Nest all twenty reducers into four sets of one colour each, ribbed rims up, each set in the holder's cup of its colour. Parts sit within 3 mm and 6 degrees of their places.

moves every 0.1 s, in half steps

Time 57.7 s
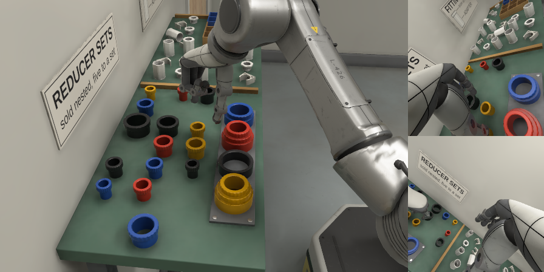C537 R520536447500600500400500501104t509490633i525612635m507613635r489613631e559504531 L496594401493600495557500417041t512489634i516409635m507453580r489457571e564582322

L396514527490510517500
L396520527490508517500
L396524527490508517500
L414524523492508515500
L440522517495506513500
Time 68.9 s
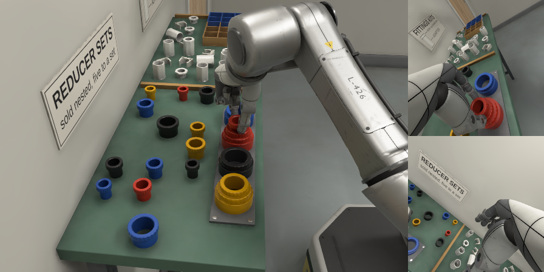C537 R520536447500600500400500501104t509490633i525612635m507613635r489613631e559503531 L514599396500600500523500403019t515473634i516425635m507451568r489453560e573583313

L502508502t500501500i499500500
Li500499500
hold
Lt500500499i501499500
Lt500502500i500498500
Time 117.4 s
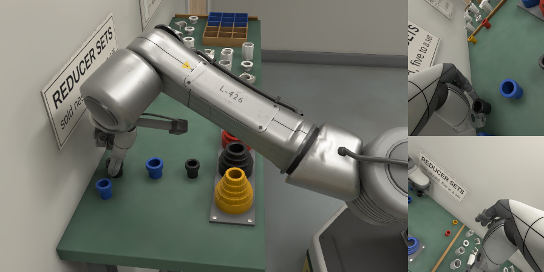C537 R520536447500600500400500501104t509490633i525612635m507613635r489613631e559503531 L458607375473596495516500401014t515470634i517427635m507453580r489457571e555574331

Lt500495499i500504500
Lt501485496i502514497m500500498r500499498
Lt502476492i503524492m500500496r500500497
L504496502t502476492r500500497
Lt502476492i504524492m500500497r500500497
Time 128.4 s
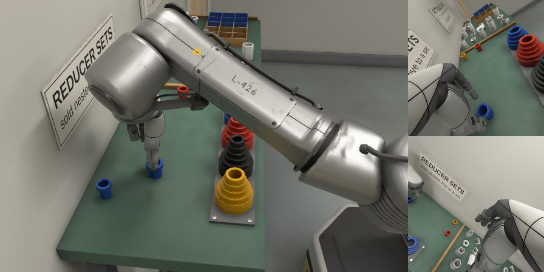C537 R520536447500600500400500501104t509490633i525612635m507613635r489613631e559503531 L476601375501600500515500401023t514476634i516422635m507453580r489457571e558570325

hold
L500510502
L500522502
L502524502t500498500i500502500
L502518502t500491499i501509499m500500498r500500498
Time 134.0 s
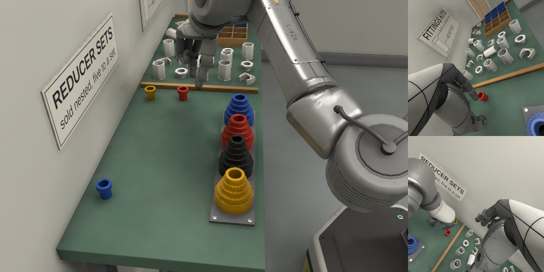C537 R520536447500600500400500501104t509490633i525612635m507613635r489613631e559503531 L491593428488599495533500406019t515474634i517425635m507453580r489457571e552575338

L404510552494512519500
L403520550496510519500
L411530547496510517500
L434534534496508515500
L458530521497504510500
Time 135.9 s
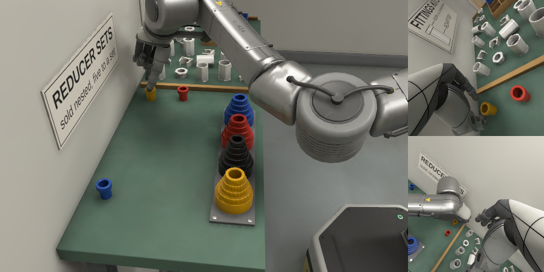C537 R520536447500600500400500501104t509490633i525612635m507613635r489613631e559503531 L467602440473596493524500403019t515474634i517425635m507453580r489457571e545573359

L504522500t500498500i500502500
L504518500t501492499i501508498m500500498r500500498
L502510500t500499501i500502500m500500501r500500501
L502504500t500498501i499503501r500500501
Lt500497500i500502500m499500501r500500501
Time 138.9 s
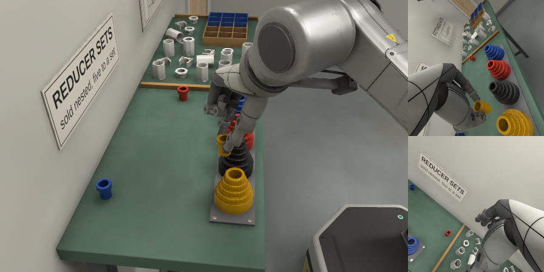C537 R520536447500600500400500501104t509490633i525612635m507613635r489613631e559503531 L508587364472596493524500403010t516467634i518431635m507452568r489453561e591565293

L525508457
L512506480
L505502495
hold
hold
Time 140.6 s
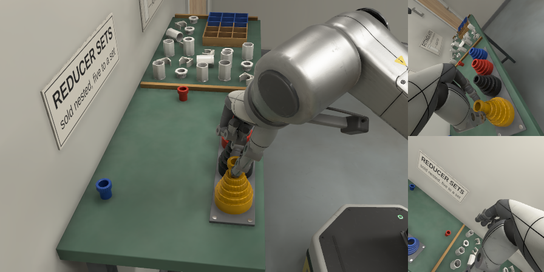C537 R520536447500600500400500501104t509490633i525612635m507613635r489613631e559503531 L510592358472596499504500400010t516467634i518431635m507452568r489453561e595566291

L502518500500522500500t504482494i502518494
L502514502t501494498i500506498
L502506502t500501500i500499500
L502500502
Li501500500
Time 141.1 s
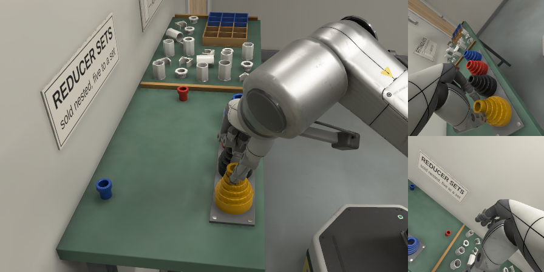C537 R520536447500600500400500501104t509490633i525612635m507613635r489613631e559503531 L510595358472596501497500400013t515469634i518429635m507452568r489453561e594568292

Lt500501500i501500500
Lt499502500i500498500
Lt500503500i500497500
Lt500501500i500499500
L488490501t499503500i499498500m500501505r500502505
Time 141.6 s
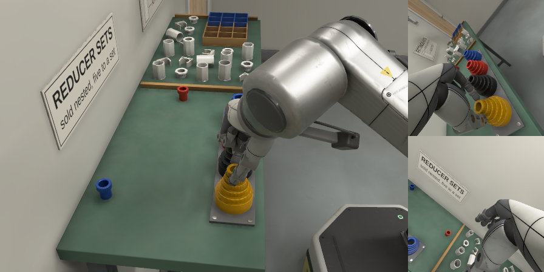C537 R520536447500600500400500501104t509490633i525612635m507613635r489613631e559503531 L510595358472596501497500400016t515472634i518427635m507452568r489453561e594568292

L468482504m500502508r500501506
L440486507m500502508r500501506
L414494508i499499500m500500507r500501505
L400504510r500502504
L397512511r500501503
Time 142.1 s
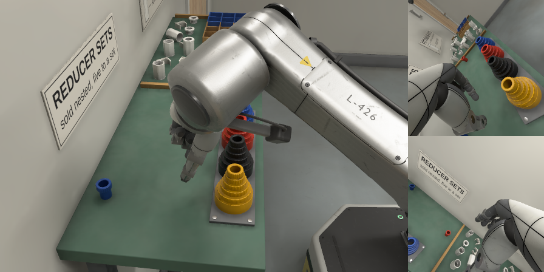C537 R520536447500600500400500501104t509490633i525612635m507613635r489613631e559503531 L489594359473596501497501400019t515474634i517425635m507453579r489456570e579569302

L396516509
L396518509498498502500
L398520508m500500501
L400520510
L421518510
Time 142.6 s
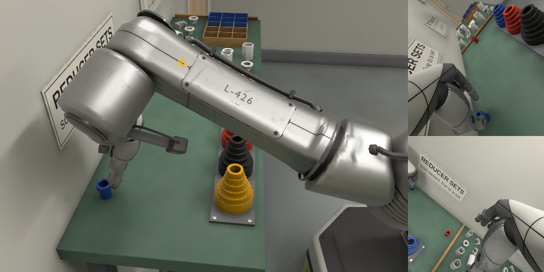C537 R520536447500600500400500501104t509490633i525612635m507613635r489613631e559503531 L462600362474596502497501400019t515474634i517425635m507453580r489456571e558566323

L448514506
L476506501
L494500501
hold
hold
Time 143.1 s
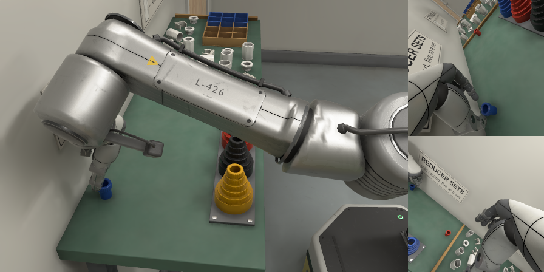C537 R520536447500600500400500501104t509490633i525612635m507613635r489613631e559503531 L457601362473596501498500400019t515474634i517425635m507453580r489456571e552563332

L502510502
L502522502t500499500i499501500
L504524502t500497500i500503500
L504516502t501491498i501509498m500500498r500500498
L504508502t500498500i500502500m499500500r500500501
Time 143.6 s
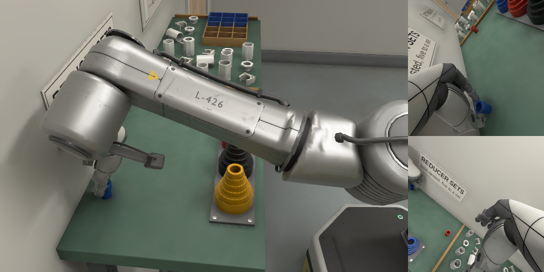C537 R520536447500600500400500501104t509490633i525612635m507613635r489613631e559503531 L456606362472596501498500400012t515469633i517430635m507453579r489456570e553566332

L504504502t500498501i499503501
Lt500495499i501506499m500499500r501500500
Lt502483495i503518494m500500497r500500497
Lt502474491i504525490
Lt502475492i503523492m500500497r500500497
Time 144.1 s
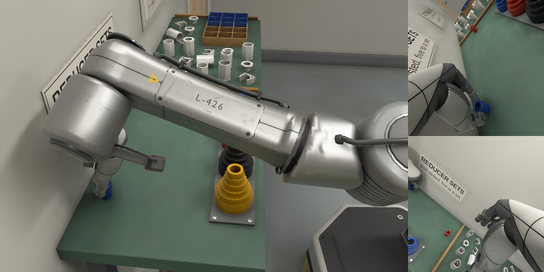C537 R520536447500600500400500501104t509490633i525612635m507613635r489613631e559503531 L456607362473596501498500400009t516468634i516432635m507453577r489456568e553566332

Lt502476492m500500497r500500497
Lt502476492m500500497r500500497
Lt502476491m500500497r500500497
Lt502476491i504523491m500500497r500499497
L502488502t502476492m500500497r500499497
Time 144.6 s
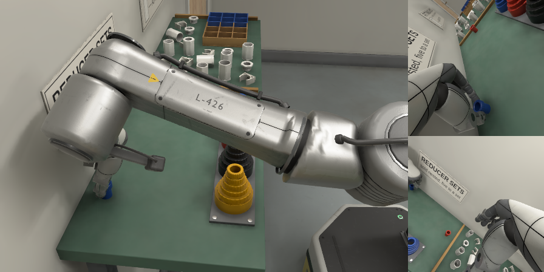C537 R520536447500600500400500501104t509490633i525612635m507613635r489613631e559503531 L457607362473596501498500400009t516467634i516431635m507453572r489456563e553566332

L502474502t502477492m500500497r500499497
L509458507t502477492m500500497r500499498
L520450514t502476492m500499497r500499498
L536446532t502476492r500498499e517492472
L559450553t502476492m500499499e527506460
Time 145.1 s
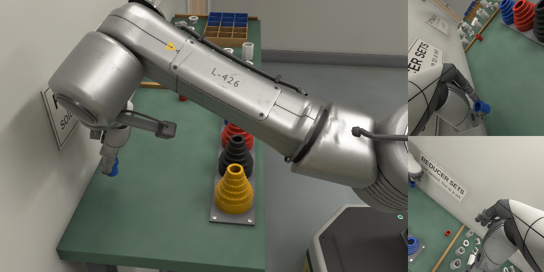C537 R520536447500600500400500501104t509490633i525612635m507613635r489613631e559503531 L462595367472596500498499400010t516467634i516431635m507452568r489453560e555564327

L579460569t502476491
L586476576t502476491
L586486578t502476491
L586488578t502476492
L588488580t502477492
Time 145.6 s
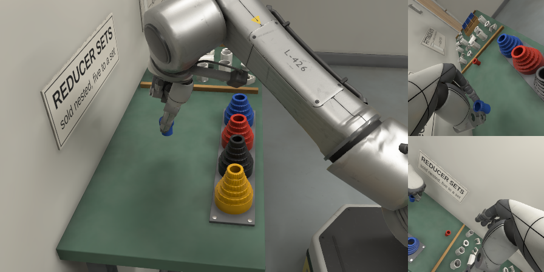C537 R520536447500600500400500501104t509490633i525612635m507613635r489613631e559503531 L484590386472596500498499400010t516467634i516431635m507452568r489453560e563569317

L588488580t502477492
L588488580t502476492
L586488580t502476492
L584488578t502476492
L584490576t502476491
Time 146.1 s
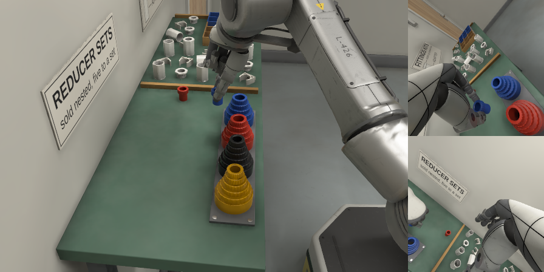C537 R520536447500600500400500501104t509490633i525612635m507613635r489613631e559503531 L507587407472596500498499400010t516467634i516432635m507452568r489453560e564573317

L572494566t502476491
L552504546t502476491
L529508527t502476492
L513504510t502477492
Lt502476492
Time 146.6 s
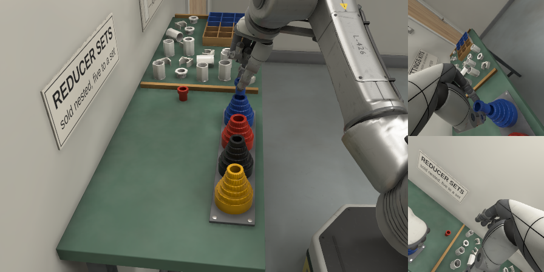C537 R520536447500600500400500501104t509490633i525612635m507613635r489613631e559503531 L517588415472596500498500400010t516467634i516431635m507452568r489453560e563575320

Lt502476492
Lt502476492
L502502502500496500500t502476491
L500508502500488500500t502476491
L500512502500478500500t502476491
L502514502500470500500t502476492
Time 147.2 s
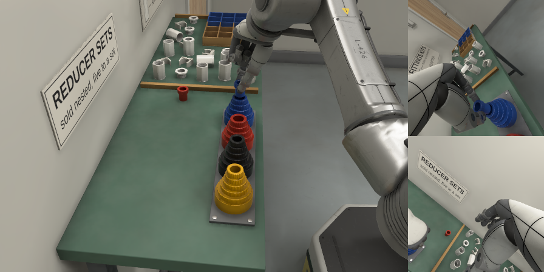C537 R520536447500600500400500501104t509490633i525612635m507613635r489613631e559503531 L516590415473596498506500400010t516467634i516431635m507452568r489453560e564577320

L502518502500468502500t501477492
L502520502500474502500t501476492
L502518502498484500500t501488497i502512497
L502510502t500499500i500500501
L502504502t500500499i500499500
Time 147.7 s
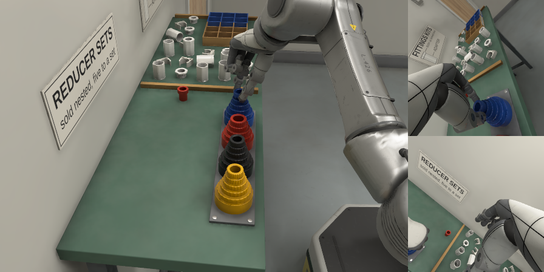C537 R520536447500600500400500501104t509490633i525612635m507613635r489613631e559503531 L516594415473596492526499403011t515468634i516430636m507452568r489453560e565581321

Lt500500499
Lt500501500i500500499
hold
Lt499503500i500497500
Li500496500
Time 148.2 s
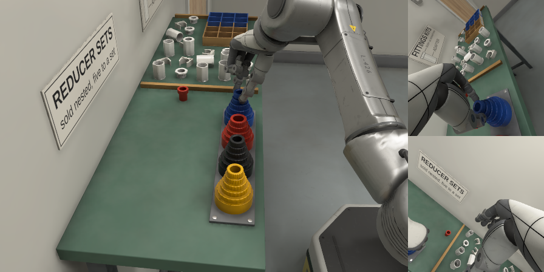C537 R520536447500600500400500501104t509490633i525612635m507613635r489613631e559503531 L516595415473596492525499403014t515470634i516429635m507452568r489453560e565581321

L502490500t499503500i500497500m500500501r500501501
L502476502m500501506r500502505
L493466509502500498500i500499500r500503507
L476468519501504494500m500500507r500502507
L458480533503508490500t500501500m500500502r500501505
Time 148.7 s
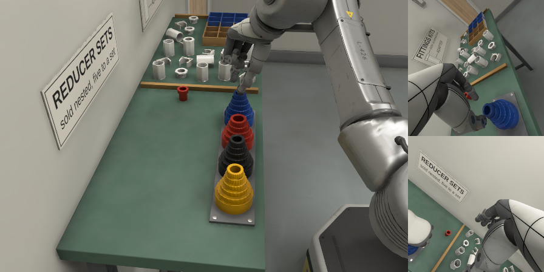C537 R520536447500600500400500501104t509490633i525612635m507613635r489613631e559503531 L515590416475596493525500403019t515473634i516425635m507453573r489456566e561577323

L439498548502510486500m500500502r500500504
L428514555504512483500m500500502r500500502
L424526558504512481500
L426532557504512483500m500500502
L426536557504512483500m500500502
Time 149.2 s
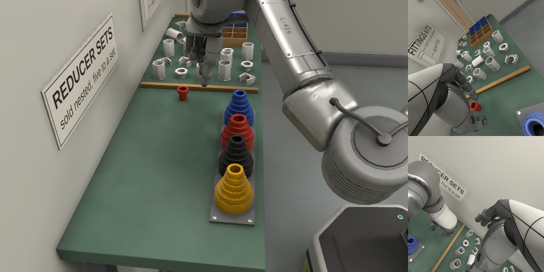C537 R520536447500600500400500501104t509490633i525612635m507613635r489613631e559503531 L496594431491600498513499401019t515474634i516424635m507453577r489456571e550573342

L435536548504512485500m500500502
L456532536503508492500m500500502
L476522519502504496500
L491510507
hold
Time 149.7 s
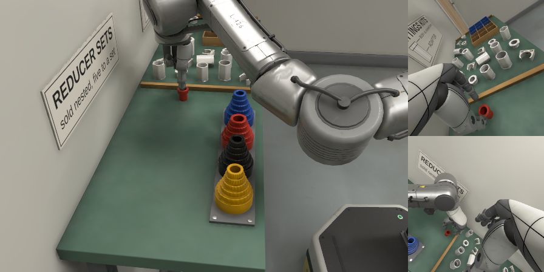C537 R520536447500600500400500501104t509490633i525612635m507613635r489613631e559503531 L485601440501600500507500400019t515474634i516424635m507453580r489456571e545572356

hold
hold
hold
hold
L502498498
hold
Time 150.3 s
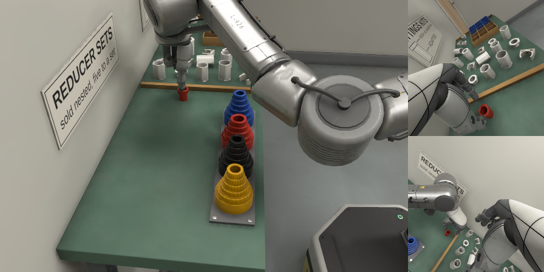C537 R520536447500600500400500501104t509490633i525612635m507613635r489613631e559503531 L485601440500600500507500400019t515474634i516424635m507453580r489456571e545572356

hold
hold
L502512500
L504524500t500499500i500501500
L504524500t500498500i500502500
L502518498t500492499i501509499m500500498r500500498
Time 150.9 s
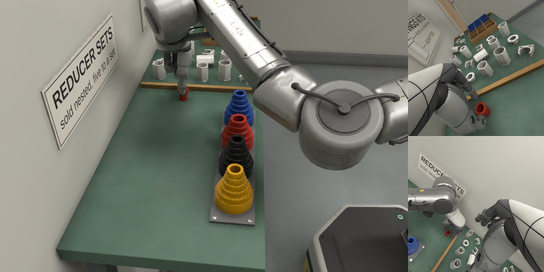C537 R520536447500600500400500501104t509490633i525612635m507613635r489613631e559503531 L485605440500600500507500400019t515474634i516425635m507453580r489456571e546574356

L502510498t500499500i500502500m499500501r500500501
L502504500t500498501i499503501
Lt500498500i500503500m500500501r500500501
Lt501486497i502515496m500500497r500500497
Lt502476492i504524491
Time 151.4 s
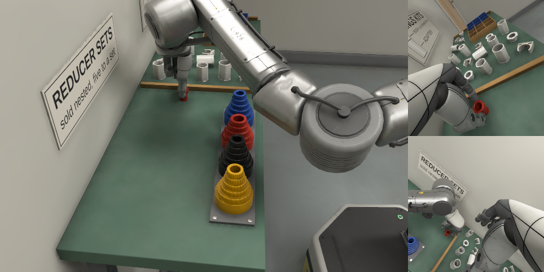C537 R520536447500600500400500501104t509490633i525612635m507613635r489613631e559503531 L485607440500600500507500400011t515469634i517431635m507453579r489456570e546575356

Lt502475492i504524491m500500496r500500497
Lt502475491m500500497r500500497
Lt502476491m500500497r500500497
L504494500t502476492m500500497r500500497
L504480500t502476492i503524491m500500497r500499497
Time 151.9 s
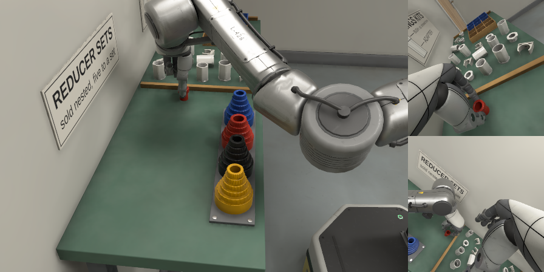C537 R520536447500600500400500501104t509490633i525612635m507613635r489613631e559503531 L485607440500600500507500400009t516467634i517432635m507453574r489456565e546575356

L505466495t502476492m500500497r500499497
L516458480t503476492m500500497r500499497
L529458460t502476492m500500497
L543458436t502476492m500499497r500499498
L553458421t502476492
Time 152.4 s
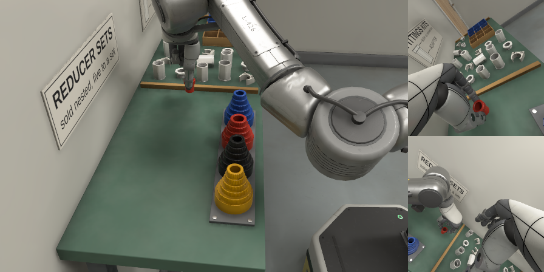C537 R520536447500600500400500501104t509490633i525612635m507613635r489613631e559503531 L490597432500600500507500400009t516468634i516432635m507452569r489455561e548572347

L558458416t502476492m500499499r500499499
L558462416t502476492
L556468417t502476492
L557474419t502476492
L557482419t502476491
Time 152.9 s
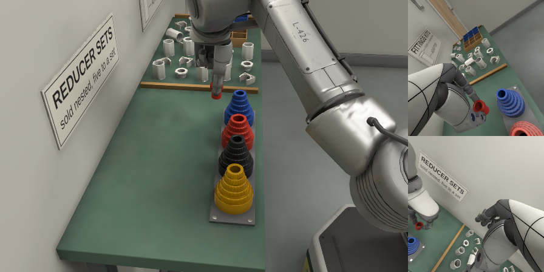C537 R520536447500600500400500501104t509490633i525612635m507613635r489613631e559503531 L505588409499600500507500400010t516468634i516432635m507452568r489454560e558571325

L555492423t502476491
L543502440t502476492
L528506462t502476492
L512504482t502476492
L505502495t502476492
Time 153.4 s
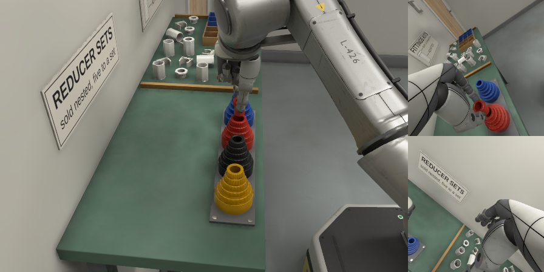C537 R520536447500600500400500501104t509490633i525612635m507613635r489613631e559503531 L514588396500600500507500400010t516467634i516432635m507452568r489454560e568572312

Lt502476492
Lt502476492
Lt502476492
L502498502t502476492
L502498504t502476492
Lt502476492
Lt502476491
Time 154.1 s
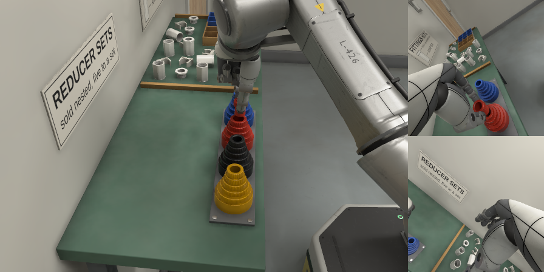C537 R520536447500600500400500501104t509490633i525612635m507613635r489613631e559503531 L514588396500600500507500400010t516468634i516432635m507452568r489454560e568572312

L502498502t502476491
Lt502476492
Lt502476492
L502502502500496500500t501476492
L500510502500488500500t501476492
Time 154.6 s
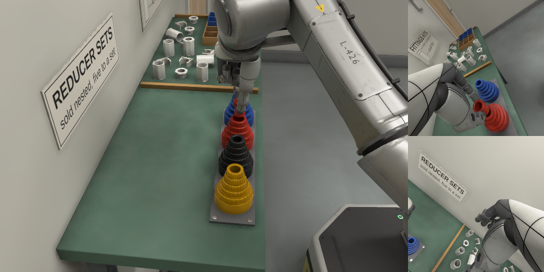C537 R520536447500600500400500501104t509490633i525612635m507613635r489613631e559503531 L514588396500600500509500400010t516467634i516432635m507452568r489454560e568572312

L500516502500480500500t501476492
L500516502500470500500t501476491
L502516502500468502500t501476491
L502518502500474502500t501476492
L502518502500484500500t501488497i502512497
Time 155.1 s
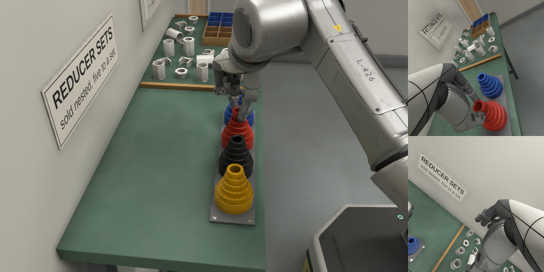C537 R520536447500600500400500501104t509490633i525612635m507613635r489613631e559503531 L514593396500600500531500405010t516467634i516432635m507452568r489454560e572576310

L502510502t500501500i500501500
L502504502i500499500
hold
Lt500500499
Lt500501500i500499500
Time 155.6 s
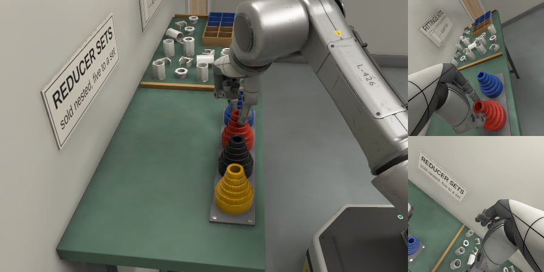C537 R520536447500600500400500501104t509490633i525612635m507613635r489613631e559503531 L514595396500600500534500406013t515470634i516429635m507452568r489454560e572577310

Lt499504500i500496500
hold
L506490501m500501504r500501503
L510472501t499504500i500495500m500501506r500502506
L518454500t499507500i500492500m500500506r500503507
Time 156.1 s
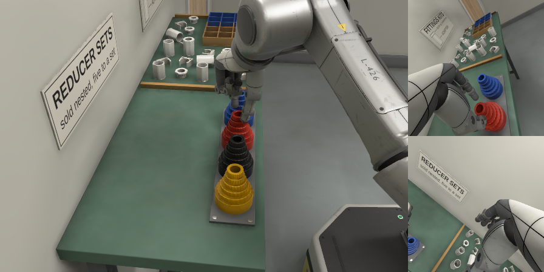C537 R520536447500600500400500501104t509490633i525612635m507613635r489613631e559503531 L515592396500600500534500406019t515474634i516424635m507453571r489455563e572575309

L526438499t498510500i500490500m500500507r500501506
L534430498t498509500i500491500m500500506r500500505
L536428498t499506500r500500503
L530432498m500500502r500500502
L522442499
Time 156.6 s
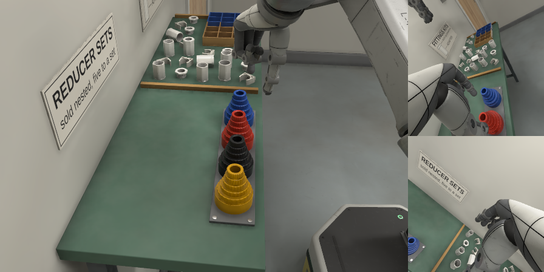C537 R520536447500600500400500501104t509490633i525612635m507613635r489613631e559503531 L523574395500600500534500406037t513485634i516412635m507453580r489456571e572565306

L514458500
L506478501
hold
hold
hold
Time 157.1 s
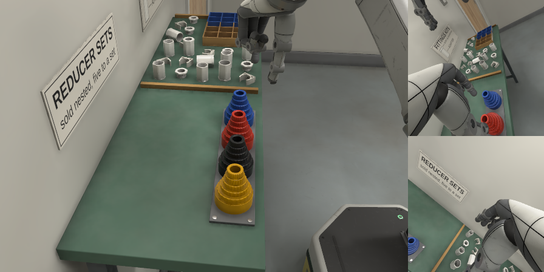C537 R520536447500600500400500501104t509490633i525612635m507613635r489613631e559503531 L524570395500600500534500406037t513486634i516412635m507453580r489456571e571562306

hold
hold
hold
hold
hold
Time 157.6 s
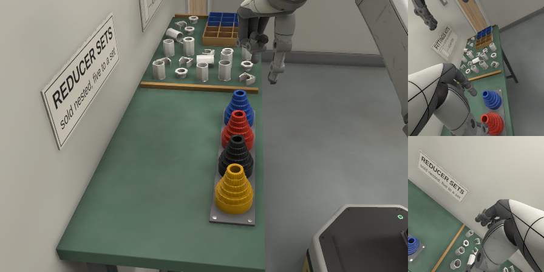C537 R520536447500600500400500501104t509490633i525612635m507613635r489613631e559503531 L524570395500600500534500406037t513486634i516412635m507453580r489456571e571562306

done
